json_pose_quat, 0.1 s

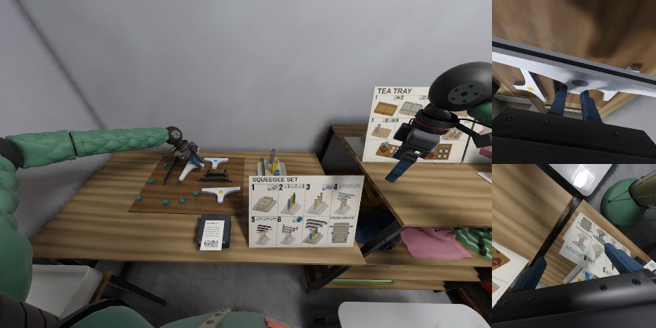R 522 -374 383, 0 0 -100, -82 58 0, 110. L 775 326 86, 0 -51 -86, 100 -2 1, 25. Base. Camera 143 9 701, 73 8 -68, 11 -99 0
{"right": {"position": [0.522, -0.374, 0.383], "rotation": [0.001, -0.461, 0.888, 0.002], "gripper": 0.110}, "left": {"position": [0.775, 0.326, 0.086], "rotation": [0.191, 0.689, 0.675, -0.185], "gripper": 0.025}, "base": [0.000, 0.000, 0.000]}

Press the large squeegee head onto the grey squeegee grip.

{"right": {"position": [0.522, -0.375, 0.383], "rotation": [0.002, -0.461, 0.888, 0.002]}, "left": {"position": [0.785, 0.269, 0.108], "rotation": [0.108, 0.776, 0.608, -0.124], "gripper": 0.001}, "base": [0.000, 0.000, 0.001]}
